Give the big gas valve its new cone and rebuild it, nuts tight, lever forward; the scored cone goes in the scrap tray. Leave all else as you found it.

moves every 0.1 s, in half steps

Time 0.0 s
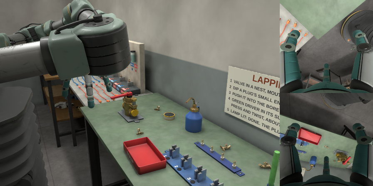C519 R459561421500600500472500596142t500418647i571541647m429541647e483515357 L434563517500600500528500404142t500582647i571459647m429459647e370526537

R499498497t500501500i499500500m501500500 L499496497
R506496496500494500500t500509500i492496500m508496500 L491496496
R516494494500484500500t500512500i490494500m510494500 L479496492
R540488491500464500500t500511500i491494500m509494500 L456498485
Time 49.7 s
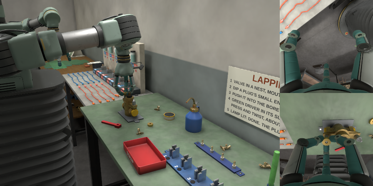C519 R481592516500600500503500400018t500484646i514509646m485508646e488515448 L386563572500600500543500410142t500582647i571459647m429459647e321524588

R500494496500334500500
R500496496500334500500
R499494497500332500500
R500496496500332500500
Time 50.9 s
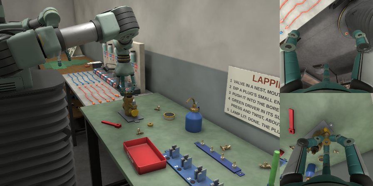C519 R481592516500600500567500575017t500484646i515508646m485509646e486509449 L386563571500600500543500410142t500582647i571459647m429459647e321524588

hold
hold
hold
R499494497500502500500t500511495i487492493m513492493
R499492497500508500500t500504498i495497498m505497498
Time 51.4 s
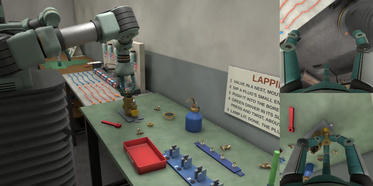C519 R481592516500600500565500576018t500483646i515508646m485509646e486509450 L386563571500600500543500410142t500582647i571459647m429459647e321524588

R499488497500528500500t500499500i501500500m499500500
R499486497501552498500t500498500i502501500m498501500
R499484497501590498500t500498500i502501500m498501500
R499486497500624500500
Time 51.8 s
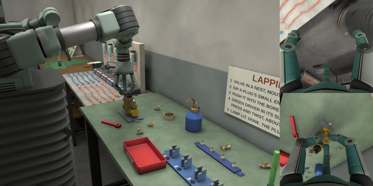C519 R481591516500600500580500560023t500480647i518509646m483510646e486508449 L386563571500600500543500410142t500582647i571459647m429459647e321524588

R499490497500648500500t500499499e503512499
R499494497500660500500t500498500e505520498
R499498497500664500500i500501500m499500500
R499498497500664500500i501501500
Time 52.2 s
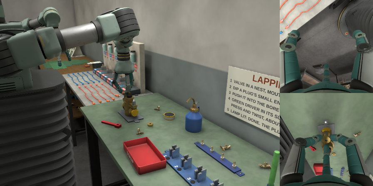C519 R481590516500600499599500483025t500479647i518510646m483510646e486510449 L386563572500600500543500410142t500582647i571459647m429459647e321524588

R499498497500664500500m499501500
R499498497501664498500
R499498497501666498500
R497498496501666498500m499500500
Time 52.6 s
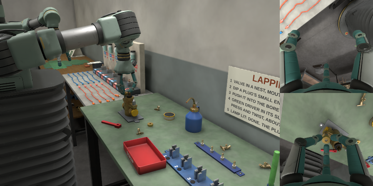C519 R481590516500600500550500413027t500478647i519511646m482511646e487512448 L386563571500600500543500410142t500582647i571459647m429459647e321524588

R497498496500666500500
R499498497500664500500
R499496497500664500500
R499496497500664500500
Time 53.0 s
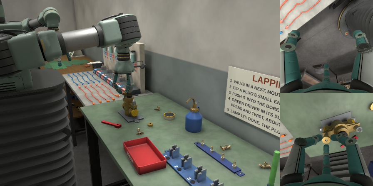C519 R481590516500600500455500411027t500478647i519511646m481511646e488515448 L386563571500600500543500410142t500582647i571459647m429459647e321524588

R499498497501666498500
R499498497501666498500
R499498497501666498500
R499498497500666500500
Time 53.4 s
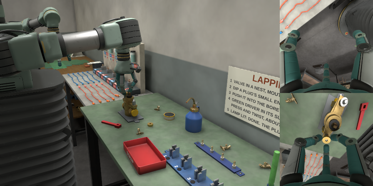C519 R481590516500600500402500478027t500478647i519511646m481511646e488518447 L386563571500600500543500410142t500582647i571459647m429459647e321524588

R499498497500664500500
R499498497500664500500
R499500497500664500500
R499502497500666500500
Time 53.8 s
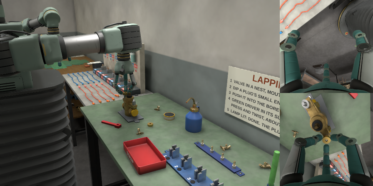C519 R481590516500600500421500561027t500478647i519511646m481511646e489521447 L386563571500600500543500410142t500582647i571459647m429459647e321524588

R499506497501666498500
R499510497501658498500
R499508497501616498500
R499506497500568500500
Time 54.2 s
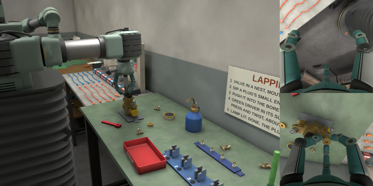C519 R481592516500600500486500599027t500478647i519511646m481511646e489526446 L386563571500600500543500410142t500582647i571459647m429459647e321524588

hold
hold
hold
hold
Rt500504500i496498500m503498500
